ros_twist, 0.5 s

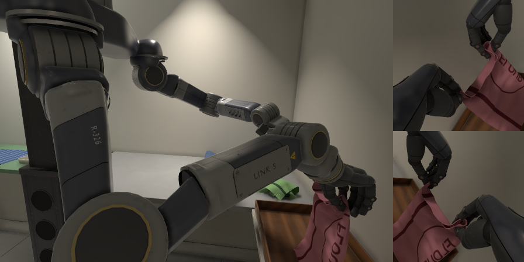R 604 -83 1007, 25 16 -96, 81 51 29, 0, tips 12 49 120, 20 58 126, 4 58 126, -13 50 122, -27 52 109. L 607 46 1007, 24 -17 -96, -80 53 -29, 0, tips 14 -51 120, 17 -59 126, 4 -50 122, -13 -51 121, -28 -52 109. Base. Camera 345 -550 1259, -12 97 -21, 99 13 2

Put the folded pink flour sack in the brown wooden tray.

right_twist: {linear: {x: 0.045, y: -0.001, z: -0.016}, angular: {x: 0.00, y: 0.00, z: 0.00}}
right_gripper: {position: 0.000}
right_thumb: {thumb_x: 0.000, thumb_y: 0.000, thumb_z: 0.000}
right_index: {index_x: 0.000, index_y: 0.000, index_z: 0.000}
right_middle: {middle_x: 0.000, middle_y: 0.000, middle_z: 0.000}
right_ring: {ring_x: 0.000, ring_y: 0.000, ring_z: 0.000}
right_little: {little_x: 0.000, little_y: 0.000, little_z: 0.000}
left_twist: {linear: {x: 0.046, y: -0.001, z: -0.017}, angular: {x: 0.00, y: 0.00, z: 0.00}}
left_gripper: {position: 0.000}
left_thumb: {thumb_x: 0.000, thumb_y: 0.000, thumb_z: 0.000}
left_index: {index_x: 0.000, index_y: 0.000, index_z: 0.000}
left_middle: {middle_x: 0.000, middle_y: 0.000, middle_z: 0.000}
left_ring: {ring_x: 0.000, ring_y: 0.000, ring_z: 0.000}
left_little: {little_x: 0.000, little_y: 0.000, little_z: 0.000}
cmd_vel: {linear: {x: 0.000, y: 0.000}, angular: {z: 0.000}}
